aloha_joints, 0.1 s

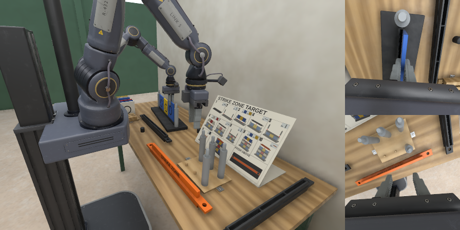R joints -17 16 -46 119 -9 40 -4, 341 -358 269, 0 0 -100, -30 -96 0, 46. L joints 8 54 12 85 -41 50 -70, 542 192 164, 0 0 -100, -99 16 0, 7. Torso joints 586. Base. Camera 12 -801 502, 45 82 -35, 88 -48 0
[0.137, 0.944, 0.212, 1.479, -0.719, 0.866, -1.230, 0.07, -0.289, 0.284, -0.808, 2.081, -0.157, 0.705, -0.069, 0.42, 0.586, 0.000, 0.000, 0.000]

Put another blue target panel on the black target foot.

[0.135, 0.953, 0.214, 1.459, -0.716, 0.875, -1.235, 0.00, -0.289, 0.283, -0.807, 2.081, -0.156, 0.705, -0.070, 0.42, 0.586, 0.000, 0.000, 0.000]
